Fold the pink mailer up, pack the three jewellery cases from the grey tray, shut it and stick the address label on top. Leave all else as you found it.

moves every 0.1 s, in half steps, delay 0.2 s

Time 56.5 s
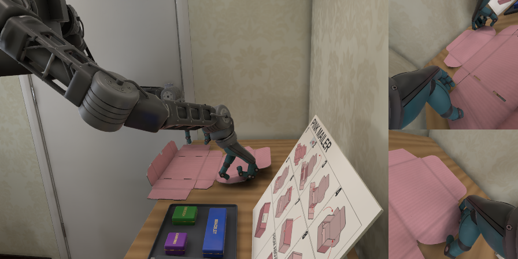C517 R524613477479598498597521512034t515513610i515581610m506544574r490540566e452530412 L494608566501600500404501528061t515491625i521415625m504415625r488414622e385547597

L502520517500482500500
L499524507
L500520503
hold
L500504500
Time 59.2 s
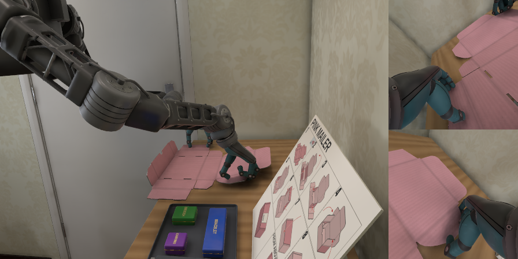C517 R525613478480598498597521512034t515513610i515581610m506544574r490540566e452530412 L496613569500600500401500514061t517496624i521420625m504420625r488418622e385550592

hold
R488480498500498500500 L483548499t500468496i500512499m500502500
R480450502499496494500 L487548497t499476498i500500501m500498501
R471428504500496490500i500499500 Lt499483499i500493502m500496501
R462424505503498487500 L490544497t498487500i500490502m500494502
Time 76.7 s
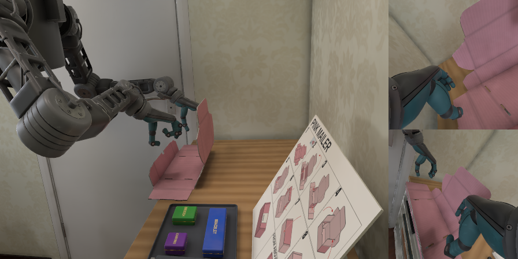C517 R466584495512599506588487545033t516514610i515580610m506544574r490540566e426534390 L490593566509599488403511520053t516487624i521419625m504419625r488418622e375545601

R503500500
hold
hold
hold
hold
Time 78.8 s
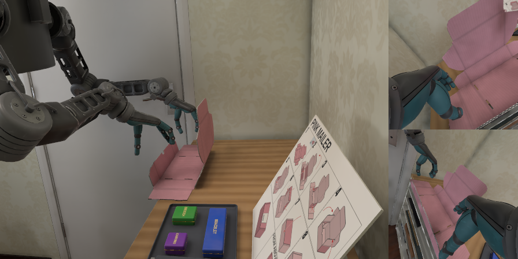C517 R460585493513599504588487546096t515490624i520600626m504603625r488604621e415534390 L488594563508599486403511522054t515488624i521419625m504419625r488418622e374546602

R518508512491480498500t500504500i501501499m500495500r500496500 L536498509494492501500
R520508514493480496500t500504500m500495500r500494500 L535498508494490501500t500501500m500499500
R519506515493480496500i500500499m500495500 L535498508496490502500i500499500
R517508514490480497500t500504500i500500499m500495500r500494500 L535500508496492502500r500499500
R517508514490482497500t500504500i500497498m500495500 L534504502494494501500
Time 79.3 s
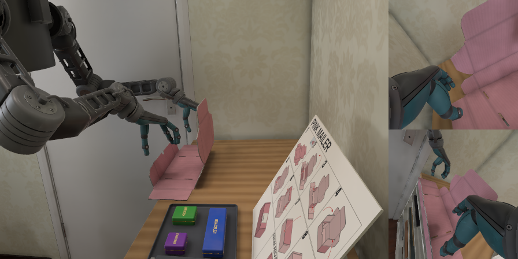C517 R465587496515599499579488561085t515497625i521596627m504598625r488597621e420532393 L496593565508598483402511514055t515488624i521418625m504418625r488418622e381547599

R520508514493482496500t500507501i500504499m500498500r500499500 L532510495492494501500
R520508514493480496500t499500500i500508498m500499500r500498500 L527516489492496501500
R518508512491480498500t500503500i500499499m500495500r500494500 L524518481492500501500
R517506514490480497500i500491499 L515522476492504501500
R517506514490480497500t500505499m500495500r499494500 L510522475492504501500
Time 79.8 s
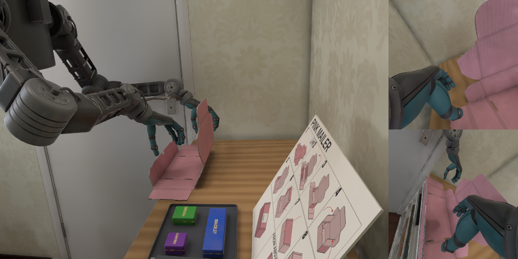C517 R470589500519598494567492574079t515502625i521599626m504593625r488592621e426529396 L504596563508597477401510510056t515489624i521418625m504418625r488417622e388548595

R517508514493480496500t500503499i500492499m500495500r499496500e526482516 L508524475492504501500
R520510514493482496500t500503500i500496500m500495500r500495500 L509524474494504501500
R520512514491480498500t500505500i500495500m500495500r500496500 L508528478494502501500
R517514514490480497500t500503500i500499500m500499500r500496500 L507528479496502499500
R515530513493482496500t500514500i500493500m500497500r500497500 L504530483497502500500
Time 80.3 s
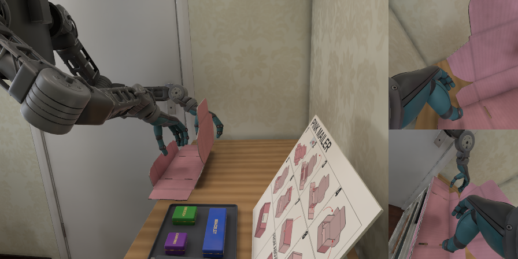C517 R475591503523597490553496585063t515507624i521586625m504585625r487584621e432525400 L506602556506595470401510513056t515489624i521418625m504418625r488417622e392549591

R514552511494486498500t500505500i500495500m500496500 L503532484
R509572508496490499500t500504500i500498500m500498500 L502532488
R502578504t501516497i500490499m500493499 L502528491
R500566500t500498500i500499500m500498500 L502520494
R500546500 L501514496
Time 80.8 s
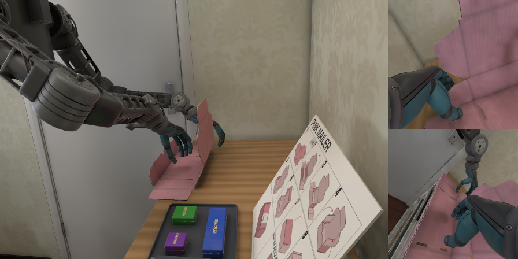C517 R478604505526596487543500590047t516518624i521579625m504581625r487581621e432528407 L507610553506595469401510513056t515489624i521418625m504418625r488417622e394550587

R500526500t499490501 L501506496
R500514500 L501504498
hold
hold
R500500500
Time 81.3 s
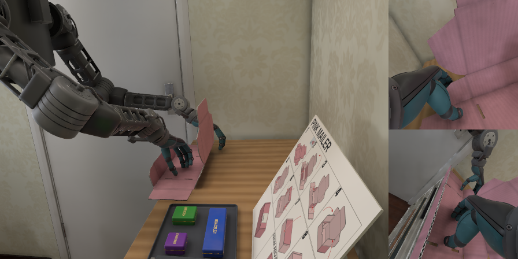C517 R478611505526596488543500590050t515514624i521579625m504579625r487581621e430531409 L508612552506595469401510513056t515489624i521418625m504418625r488417622e394550586

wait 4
R500498500 L498498499
hold
hold
hold
R501502498
R501510498
R500516500
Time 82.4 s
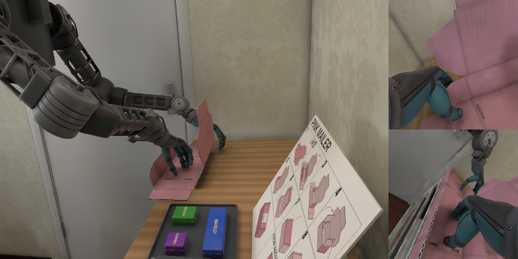C517 R478611505526596488543500590050t515514624i521579625m504579625r487581621e430531408 L507611552506595469401510513056t515489624i521418625m504418625r488417622e394550586

R500520503
R500522500
R500526497i501503501
R497528495i501506501
hold
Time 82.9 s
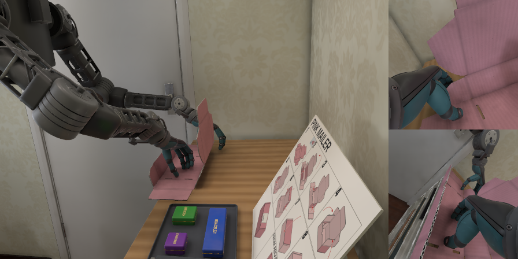C517 R478613506527596489543499590049t514512624i520574625m504579625r487581621e430532410 L507611552506595469401510513056t515489624i521418625m504418625r488417622e394550586

Rt501503500i502509501
Rt501504500i502510501
Ri503511501
R496528492t501504501i503512502 L492496504499498502500
Rt501504501i503513502 L471486513498488506500
Rt501505501i503514502 L452478517498482509500
R495526493i503515501 L440472510496482505500
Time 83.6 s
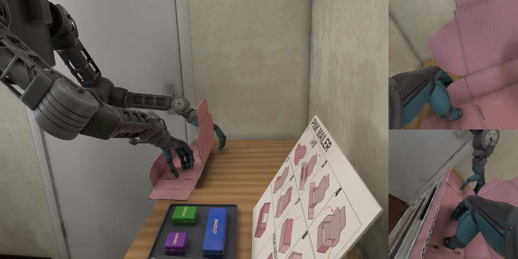C517 R478613506527596489543499590049t515512624i521575625m504579625r487581621e430532410 L507611552506595469401510512056t515489624i521418625m504418625r488417622e392551587

R497526495i503515501 L442470499491488498500
R497524495t501504500i503516501 L444474483488498490500
Ri503516501 L454480467487508481500t500497500r500506500
Ri503517500 L469490456489514475500t501490500i500506500m500502500
R497524497i503517500 L485498452492518475500t501481498i500511499m500505499
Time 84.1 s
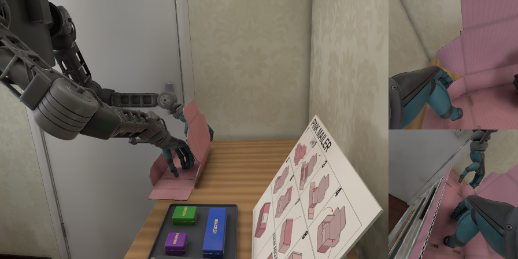C517 R478612506527596489543499590048t515514625i521576625m504579625r487581621e430532409 L493604551510592463401512502057t515489624i520416625m504418625r488417622e375553589

R497522497i503518500 L502506447496514476500t502471494i500518498m500509499r500501500
L515512447499506479500t502474493i501517497m500510498r500501500
Rt500503499 L516516449504490480500t499512502i501497501m500501501
L516516462507478479500i501489502
Ri502514500 L510520469507472482500i501485503
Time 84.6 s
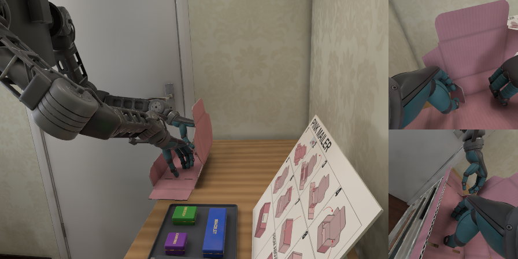C517 R478612505527596489543499590050t515515625i521580625m504579625r487581621e430532409 L493605538525587458406532510012t517459619i520435623m504427623r488423622e373555585

L507518479507474485500i501491501
Rt501500500 L502512491505484491500i501494500
Ri502513500 Li500497500
R497524500t500499500 L501500506i500499500
Rt500499501 Li499501500
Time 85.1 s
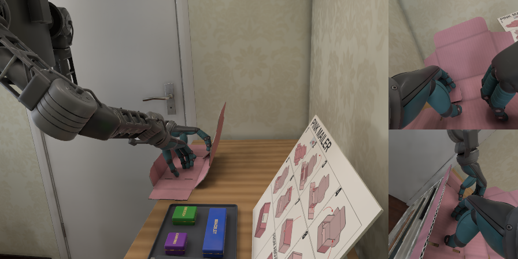C517 R478612505527596490543498590049t515516624i521581625m504579625r487581621e430532409 L496608532543584468410544495046t515483624i522419626m504424625r488423622e367559563

Rt500499501i502512500 Li500502500
Rt501498501 Li500503500
Li500503500
Ri502509500 Li500503500
Rt501498500
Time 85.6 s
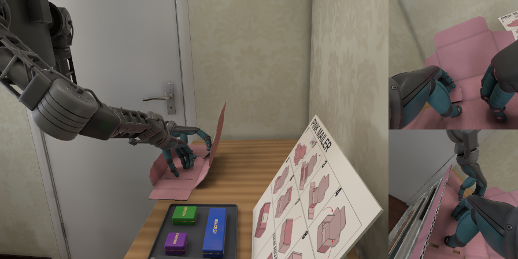C517 R478612506527596489543498590051t514515624i521583626m504579625r487581621e430532409 L496607532543584468410544495046t515483624i521421626m504424625r488423622e367559563

Ri502508500 Li500502500
Ri502507500 L496502502
R497524495t502498500 Li499501500
Ri502506500
hold
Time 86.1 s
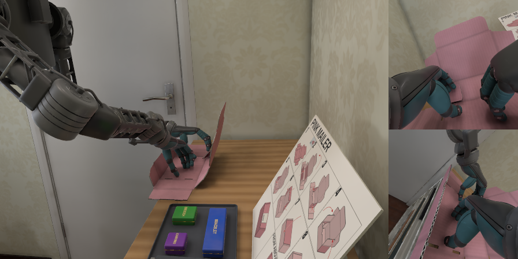C517 R478612506527596489543498590051t514514624i521582625m504579625r487581621e430532409 L496608532543585468410544495044t515483624i521424626m504424625r488423622e367559563

Ri502506501
Ri502505501
Rt502499501 L498494509498510506500
R495526493i502505501 L493484521494522513500
Ri502504501 L491474542495526519500i501500500
Ri502504500 L486468551498522524500
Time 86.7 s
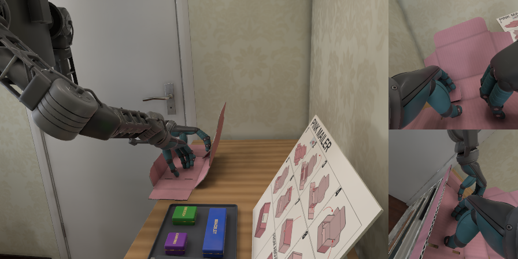C517 R479612506527596489543498590051t515514624i521582626m504579625r487581621e430532409 L495606534537586464408540500044t515483624i520424626m504424625r488423622e369558573

L490466556510510526500
Ri501504500 L497466560521498522500t500499500m500501500
L496466546527500514500
Rt503500500 L489464530528514507500r500501500
Rt503500500 L481464513525528505500t500499500
